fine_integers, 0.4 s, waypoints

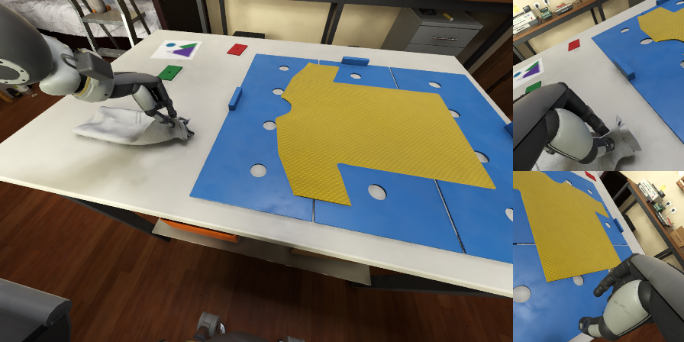R 603 -460 944, 0 0 -100, 81 58 0, 17, tips 12 18 105, 13 60 105, 5 37 62, -8 34 55, -18 33 50. L 627 241 850, 1 -32 -95, -100 -4 0, 0, tips 13 -28 104, 15 -41 105, 5 -38 53, -9 -35 48, -18 -35 43. Head 12 57. Camera 390 15 1084, 53 12 -84, 21 -98 0
60269,-45950,94351,14366,27905,-4,1739,1239,1832,10480,1278,6010,10527,526,3651,6225,-818,3386,5519,-1754,3252,5041,62651,24094,84979,20850,-20076,3474,0,1288,-2773,10428,1475,-4106,10493,540,-3810,5273,-864,-3514,4758,-1814,-3451,4301,2134,9953

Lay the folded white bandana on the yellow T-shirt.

60261,-45969,94332,14367,27906,-6,1741,1241,1769,10455,1262,6018,10524,521,3667,6211,-823,3376,5518,-1730,3250,5039,62935,23820,90170,19971,-19367,4591,0,1435,-4344,9900,1706,-2657,9808,542,-3813,5262,-885,-3530,4745,-1766,-3389,4332,2131,9954
